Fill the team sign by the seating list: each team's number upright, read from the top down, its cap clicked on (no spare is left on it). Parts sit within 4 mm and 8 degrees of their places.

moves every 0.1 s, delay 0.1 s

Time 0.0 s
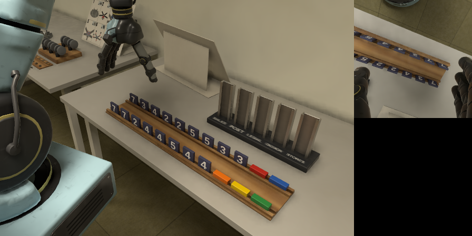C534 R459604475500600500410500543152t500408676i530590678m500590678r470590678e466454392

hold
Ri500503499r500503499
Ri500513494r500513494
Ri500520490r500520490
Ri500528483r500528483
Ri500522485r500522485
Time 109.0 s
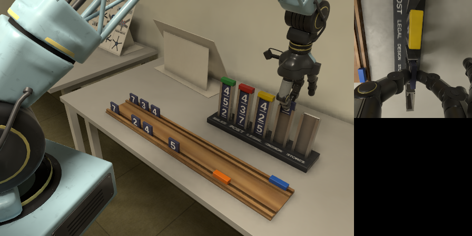C534 R588619452508599509569488572006t500484675i530597676m500514678r470595676e512479387

Rt500498500m500502499
Rt500493500i500509495m500506499r500510495
Rt500492501i500516490m500508500r500519489
Rt500494501i500520487m500505501r500520488
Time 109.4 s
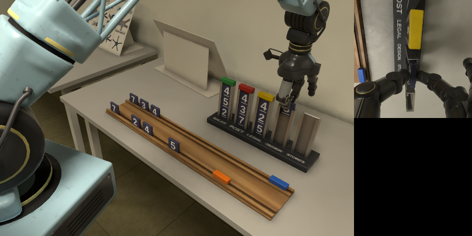C534 R588619452508599509569488572011t500482675i530598675m500516677r470597675e512480387

R500500500499500500500i500516489r500518488
Ri500512491r500511492
R499497500i500508494r500508494
R499491500i500505496r500505496
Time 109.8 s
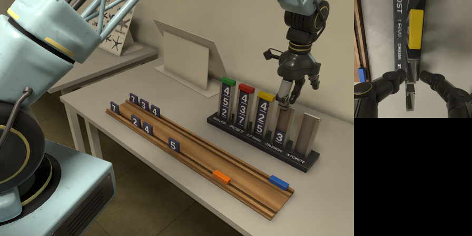C534 R588619452508599508569489572021t500477676i530619662m500521678r470620661e512480388

R495485503
R486480509i500501499
R474481517
R462487524
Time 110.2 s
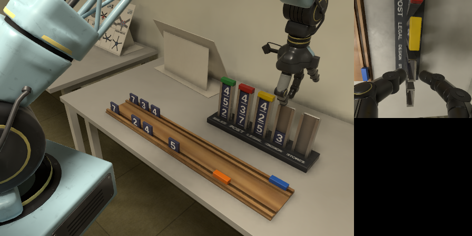C534 R585613454508599508569489572021t500476676i530623659m500521678r470625657e508476387

R456495528
R455499529
R455502528
R454504528
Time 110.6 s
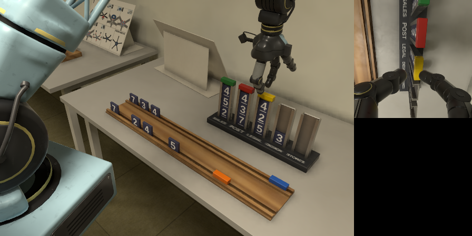C534 R567610465508599508569488572021t500476676i530623659m500521678r470625657e498471393

R454506528
R454507527
R455508527
R455509527
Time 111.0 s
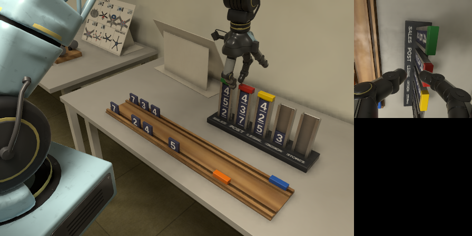C534 R547613477508599508569489572021t500476676i530623659m500521678r470625657e488470400

R454510526
R454510526
R455511526
R455513526
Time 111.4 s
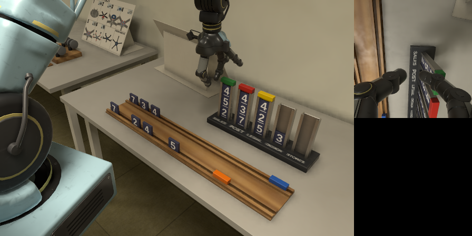C534 R527617488508599508569489572021t500476676i530623659m500521678r470625657e478471408

R454514525
R454513524
R455514524
R455515524
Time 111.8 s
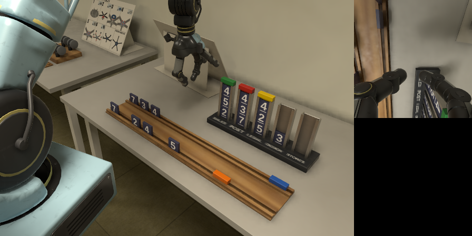C534 R507623499508599508569489572021t500476676i530623659m500521678r470625657e468474417

R454516523e481511517
R454516522501500500500e480512517
R455518522
R454518522
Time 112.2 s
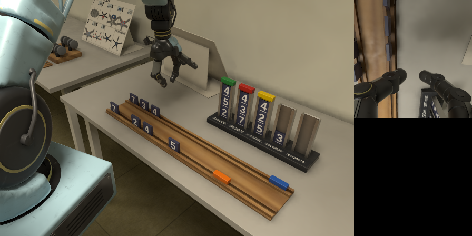C534 R488630509508599508569489572021t500476676i530623659m500521678r470625657e459479425

R453520520
R454520518
R458520516
R462519514
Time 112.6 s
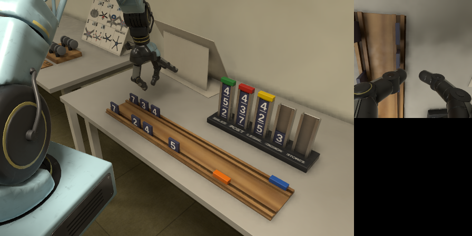C534 R467638518508599508569489572021t500476676i530623659m500521678r470625657e447486433

R470516511
R478512507
R487506504
hold
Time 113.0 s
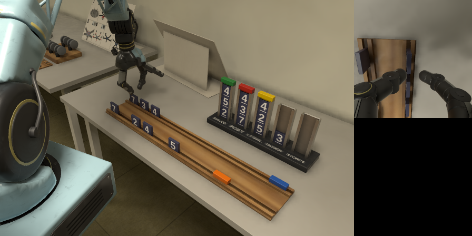C534 R454645523508599508569489572021t500476676i530623659m500521678r470625657e439493438

hold
R500500500
hold
hold
R499511500t500502500m500499500
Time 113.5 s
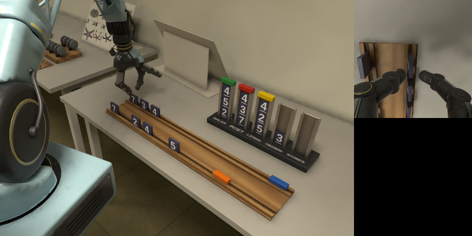C534 R453646524508599509569488572021t500476676i530623659m500521678r470625657e438493438

R499521500500500501500t500503499i500501499m500496499
R499523500t500510496i500499501m500484494r500497502
R500516500t500502500i500502498m500498500r500500499
R500507499t500503501m500499502r500501499
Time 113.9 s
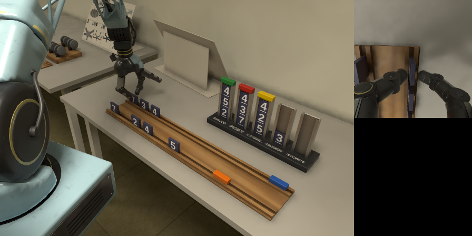C534 R452653524507599508569489572013t500480675i530622659m500516676r470624658e439498441

R500502500t500500501i500502498m500500501r500502499
R501500500t500511496i500499501m500482493r500496504
Rt500521490i500495504m500468483r500493506
Rt500501500i500503497m500501501r500501499
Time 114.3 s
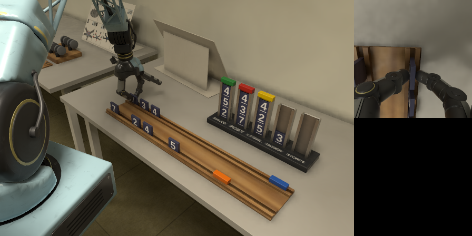C534 R452655524507599509569489572006t500483675i530622660m500512676r470624658e439499442

Rt500509497i500501499m500489495r500502498
R500496500t500517493i500497503m500476488r500500499
R500490500t500521490i500492506m500469482r500495504
R502481500i500492506r500494505
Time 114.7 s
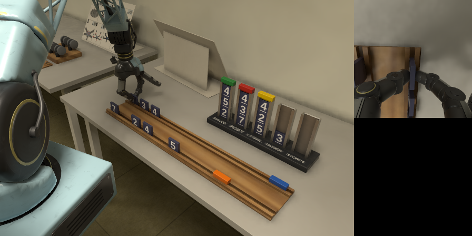C534 R452654524507599509569489572003t500484675i530621660m500511676r470618663e439499442

R506471500t500521490i500492506m500469483r500496503
R515465496i500492505r500496502
R525462491i500492505r500497502
R532463487i500492505r500497502
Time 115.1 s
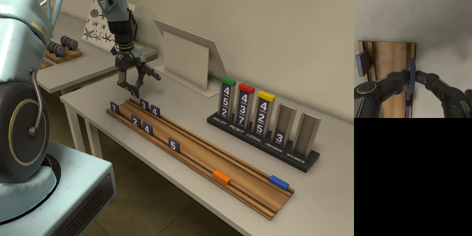C534 R455643523507599509569489572002t500485674i530610668m500511676r470610669e441491437

R536466483i500492505r500494503
R539470481i500493504r500496502
R542473480i500496502r500497502
R543476479r500495503
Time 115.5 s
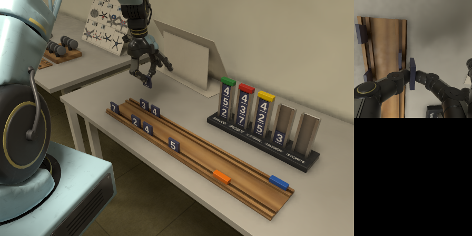C534 R470628516507599509569489572002t500485674i530601674m500511676r470604672e449480428

R543478477i500499500r500495502
R543480477i500498501r500498501
R543481477i500498501r500498500
R544483476i500497501r500497501
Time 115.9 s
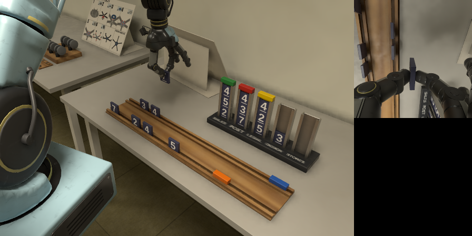C534 R489618507507599509569489572002t500485674i530598675m500511676r470600674e459472418

R545484476
R545485475r500496502
R545487475
R545488475
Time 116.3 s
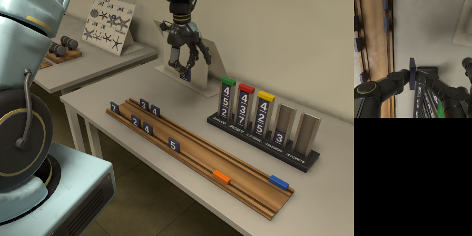C534 R508611496507599509569489572002t500485674i530595676m500511676r470597675e468467410

R546488475
R545489475
R545491474
R545493474
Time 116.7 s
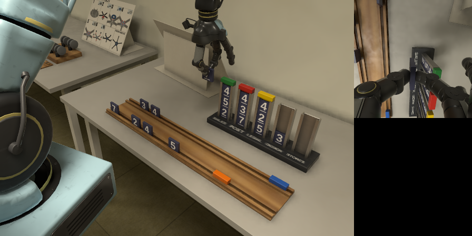C534 R528606486507599509569489572002t500485674i530595676m500511676r470594677e477465402

R546494474500500499500
R546495475e523501484
R546496474
R547498473
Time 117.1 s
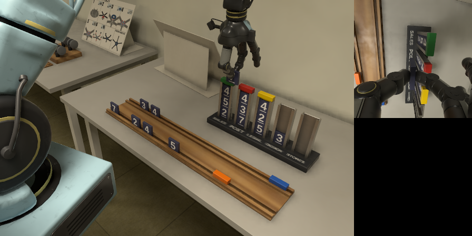C534 R548604474508599509569488572002t500485674i530595676m500511676r470594677e486465395

R546500474
R545502475
R545504474
R543506475
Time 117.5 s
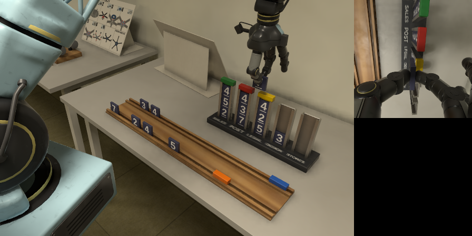C534 R568603463507599509569489572002t500485674i530595676m500511676r470594677e496468390

R538508478
R530509483
R521508488
R512504493
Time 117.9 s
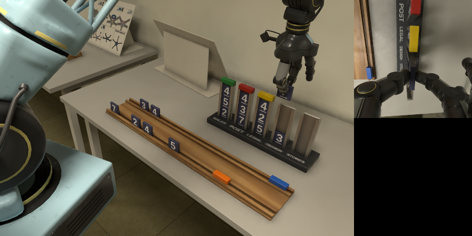C534 R585607454507599509569489572002t500485674i530595676m500511676r470594677e506473386

R504502497
hold
hold
R500499500
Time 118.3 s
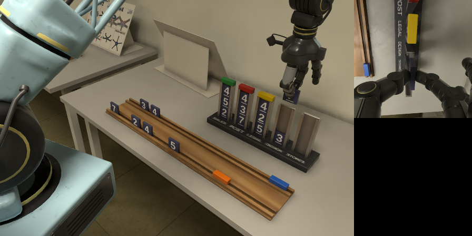C534 R588608452508599509569489572002t500485674i530595676m500511676r470594677e508475386

R500503501499500500500
R499510502498499501500
R499516503497499502500
R500516501
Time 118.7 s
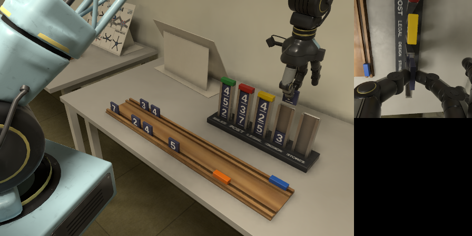C534 R588610452507599507568490572002t500485674i530595676m500511676r470594677e509476387

R500516500t500511496m500483493
R500516499t500499500m500499500
R500513500m500501500
R500507500
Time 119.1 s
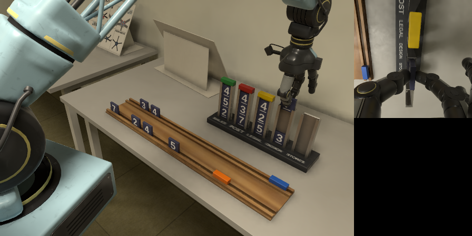C534 R588617452506600506568492573004t500484675i530595676m500511677r470594677e511480390

Rt500500499m500500499
Rt500499499m500500499
Rt500495500i500502499m500504500r500502499
Rt500493501i500515492m500508501r500516491
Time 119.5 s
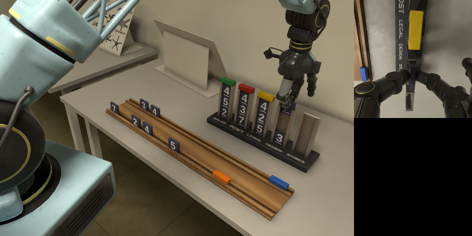C534 R588619453506600506568492573007t500483674i530595676m500513676r470594677e511481390

Ri500517491r500522487
Rt500497501i500516490r500522486
Ri500515489m500502501r500514490
Ri500513490r500509493
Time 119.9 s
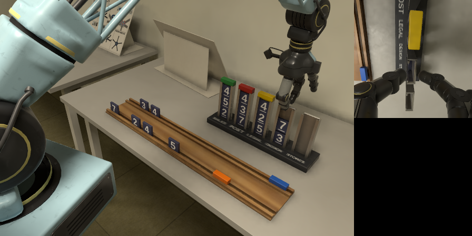C534 R588619453506600506568492573021t500477675i530611668m500521677r470614665e511481390

R500498500r500506495
R500493500
R496487500i500501499
R485483501
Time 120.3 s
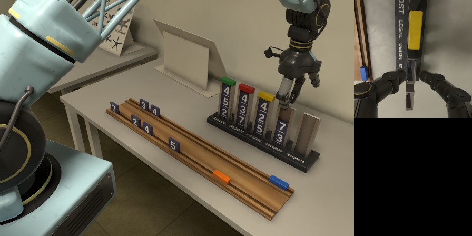C534 R588618453506600506568492573022t500476676i530624658m500522678r470624658e511480390

R472483502501500500500i500501499
R459487503
R450494504
R446501506500500500500
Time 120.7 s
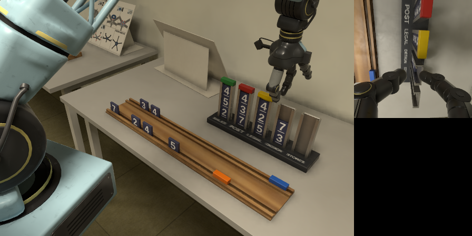C534 R577611453506600507568491573022t500476676i530624657m500522678r470624657e503472388

R446504506
R447507505500501500500
R447509505
R447511506500500500500
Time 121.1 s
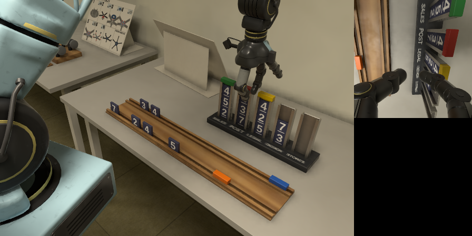C534 R554613456507599507569490572022t500476676i530625657m500521678r470624657e491464389

R448513507
R449514508
R449515508
R450517508
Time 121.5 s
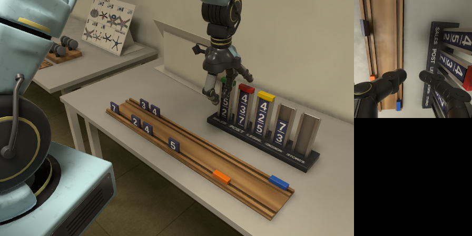C534 R531618458507599508569489572022t500476676i530625657m500521678r470624657e480461394

R451519508501500500500
R451520509
R451521509
R452522510
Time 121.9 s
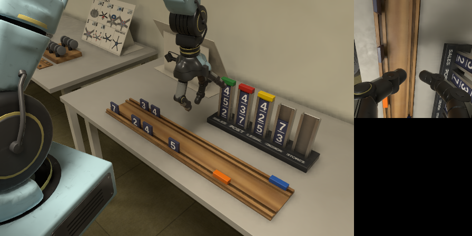C534 R509626462508599508569489572022t500476676i530625657m500521678r470624657e471461401

R453524510
R454525510
R456525511
R461523510
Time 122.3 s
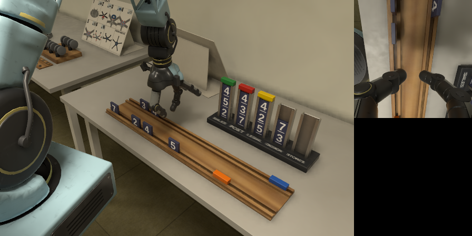C534 R488637466507599508569489572022t500476676i530625657m500521678r470624657e460466411

R467520508
R476516506
R485510505
R493505502
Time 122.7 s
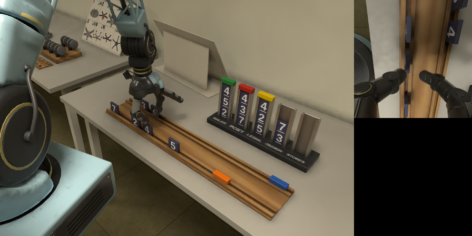C534 R474646470508599508569489572022t500476676i530625657m500521678r470624657e451471420

hold
hold
R500508499m500499500
R498517499t500504500m500496500
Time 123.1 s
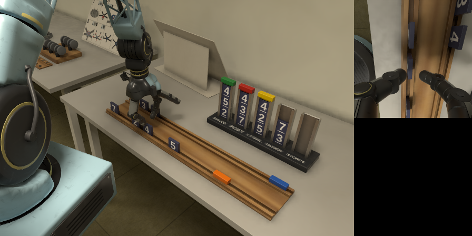C534 R472647471507599508569489572022t500476676i530625657m500521678r470624657e450472421

R498519499m500495500
R499515500501500500500t500504500m500495500
R500508500t500504500m500495500
Rt500504500m500495500
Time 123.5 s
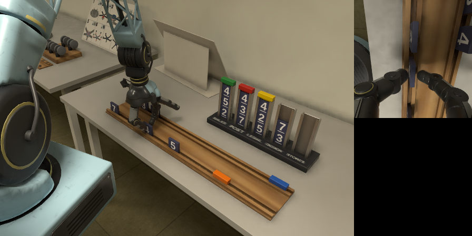C534 R472654470507599509569489572014t500480676i530625657m500517678r470624657e451477425

Rt500504500m500495500
Rt500504500m500495500
R501498500t500501500m500498499
R500493500t500508496i500497503m500486493r500497502
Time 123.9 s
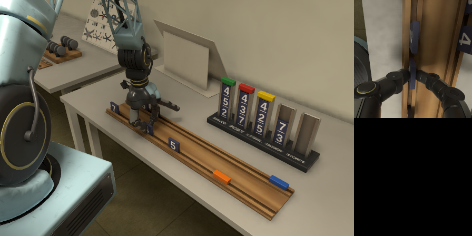C534 R472655470507599509569488572006t500483676i530625657m500513679r470624657e452478426

R501486499t500517492i500493506m500473485r500493506
R509478497t500523488i500493506m500465479r500492506
R519473495i500492506m500466480r500492506
R531470492i500492506r500492506
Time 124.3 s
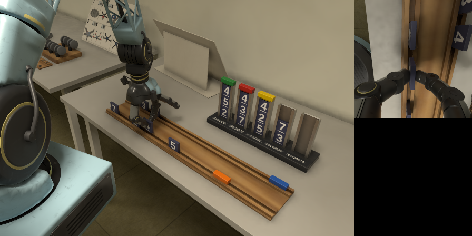C534 R473649470507599509569488572003t500485675i530619662m500511677r470618662e452473422

R540470490i500492506r500492505
R546473489i500492505r500492505
R548475488i500492505r500492505
R548477488i500493504r500492505
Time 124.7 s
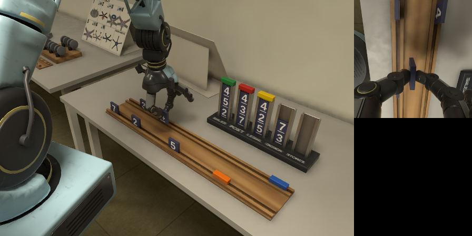C534 R489636466507599510569488572002t500485675i530610669m500511677r470608669e461465410

R549478489i500492504r500492505
R550480489r500492504
R550480489i500494503
R550481490i500494503
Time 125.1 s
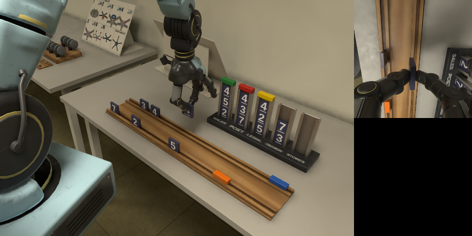C534 R511627461507599509569488572002t500485675i530601674m500511677r470599674e472462400

R551482489r500497501
R552483490
R552484491
R551485491e524504486
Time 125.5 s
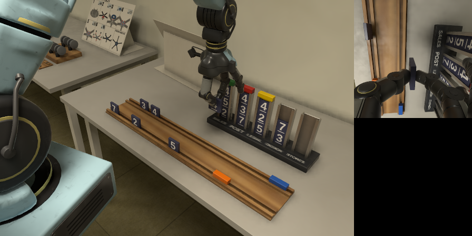C534 R533619457507599509569488572002t500485675i530595676m500511677r470595676e482461392

R552485491e524506487
R553486492e523508490
R552488494e523510493
R553489495e523513494
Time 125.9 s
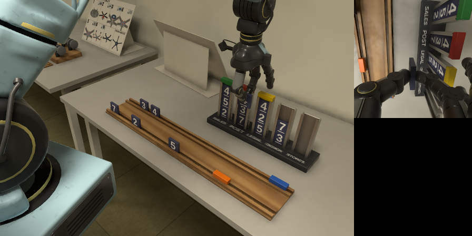C534 R556612453507599509569489572002t500485675i530595676m500511677r470594676e493463386

R553490496e524515496
R548494497e523516498
R542496500500500499500e520516500
R531499501
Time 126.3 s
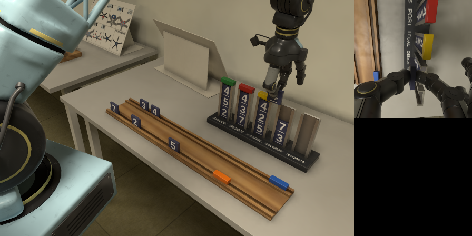C534 R578608451507599509569489572002t500485675i530595676m500511677r470594676e503470385

R521500502
R510500502
hold
hold
